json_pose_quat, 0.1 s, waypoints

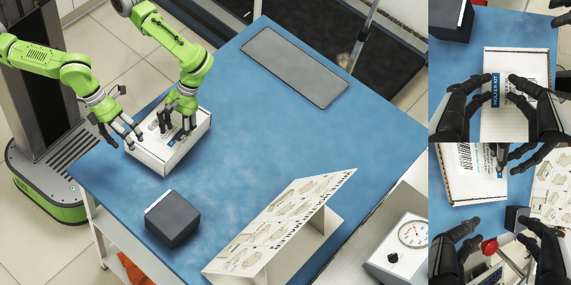R 510 -133 161, 63 3 -77, 77 4 63, 65, tips 19 -41 147, 18 40 147, -18 40 147, -18 -40 147. L 567 0 112, 2 -41 -91, -100 -4 0, 27, tips 19 22 146, 18 -21 147, -18 -21 146, -18 21 146. Base. Camera 1182 -739 1581, -29 45 -84, 78 62 7
{"right": {"position": [0.510, -0.133, 0.161], "rotation": [0.232, 0.649, 0.682, 0.244], "gripper": 0.065, "thumb": [0.019, -0.041, 0.147], "index": [0.018, 0.040, 0.147], "middle": [-0.018, 0.040, 0.147], "ring": [-0.018, -0.040, 0.147]}, "left": {"position": [0.567, 0.000, 0.112], "rotation": [0.144, 0.707, -0.676, 0.150], "gripper": 0.027, "thumb": [0.019, 0.022, 0.146], "index": [0.018, -0.021, 0.147], "middle": [-0.018, -0.021, 0.146], "ring": [-0.018, 0.021, 0.146]}, "base": [0.000, 0.000, 0.000]}

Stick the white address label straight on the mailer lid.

{"right": {"position": [0.535, -0.184, 0.170], "rotation": [0.185, 0.665, 0.697, 0.195], "gripper": 0.070, "thumb": [0.019, -0.043, 0.147], "index": [0.018, 0.043, 0.147], "middle": [-0.018, 0.043, 0.147], "ring": [-0.018, -0.043, 0.147]}, "left": {"position": [0.560, 0.004, 0.106], "rotation": [0.061, 0.719, -0.689, 0.065], "gripper": 0.026, "thumb": [0.019, 0.021, 0.146], "middle": [-0.018, -0.022, 0.147]}, "base": [0.000, -0.001, 0.000]}
